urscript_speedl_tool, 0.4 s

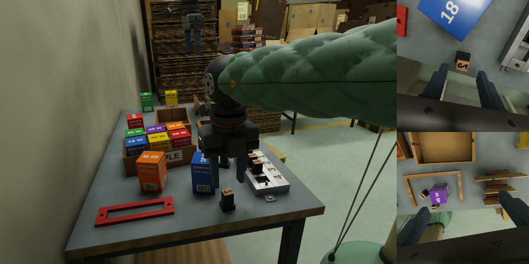R -23 70 913, 0 100 0, -31 0 95, 110. L 50 291 393, 1 100 0, 96 0 27, 46. Camera 372, -2 41 91, 100 5 0

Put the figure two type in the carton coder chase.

speedl(in_tool([-0.001, 0.000, -0.001, 0.00, 0.00, 0.00]), a=5) # right
rq_move(0) # right
speedl(in_tool([0.000, -0.002, 0.007, 0.00, 0.00, -0.02]), a=5) # left
rq_move(149) # left
